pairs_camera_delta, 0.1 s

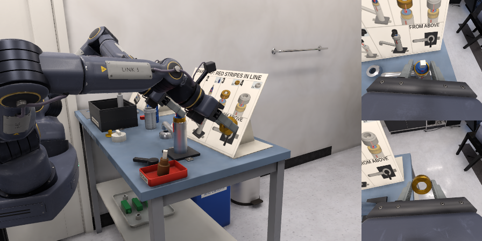R 124 11 779, 72 52 46, 40 22 -89, 49. L -5 -29 971, 73 58 36, 28 22 -93, 44. Base. Camera 377, -4 -96 -26

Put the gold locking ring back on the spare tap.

R: position x=-7 y=-6 z=+9 rotation rx=-1.0 ry=-0.6 rz=+2.5 grip=-10 | L: position x=-12 y=-10 z=-6 | base forward=+0 left=+0 turn_left=+0.0
